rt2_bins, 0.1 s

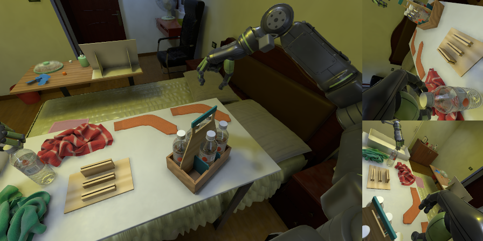R 500 -282 1176, 8 11 -99, 61 78 14, 48, tips 15 15 125, 24 79 126, 6 79 125, -10 40 66, -21 40 59. L 589 392 1024, 44 4 -90, -7 100 1, 30, tips 15 -23 124, 24 -68 126, 6 -68 126, -10 -41 66, -22 -39 59. Base. Camera 102 -28 1434, 69 -25 -68, -34 -94 0

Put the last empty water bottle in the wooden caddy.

0 128 128 128 128 128 128 126 128 128 128 128 128 128 128 128 128 128 128 128 128 128 128 128 128 127 128 128 128 199 128 127 128 128 130 128 128 130 128 128 128 128 128 128 128 128 128 128
